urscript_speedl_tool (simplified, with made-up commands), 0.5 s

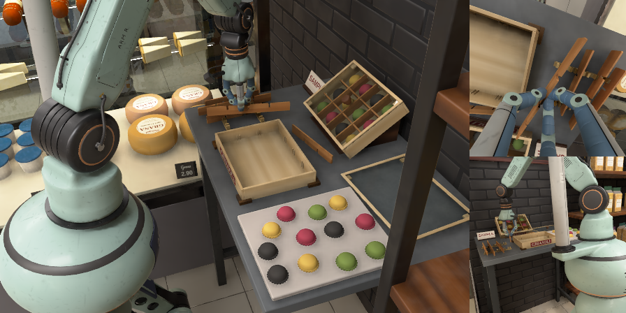R -28 663 1085, 0 100 0, -6 0 100, 0, tips 0 -10 146, 5 4 145, -5 4 146. Base. Camera 732, -4 61 79, 100 7 0

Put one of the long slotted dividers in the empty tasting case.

speedl(in_tool([-0.049, -0.095, -0.005, -0.01, 0.00, 0.83]), a=5)
rq_move(201)
set_thumb([0.000, 0.000, 0.000])
set_index([0.000, 0.000, 0.000])
set_middle([0.000, 0.000, 0.000])
set_base([0.000, 0.000, 0.000])
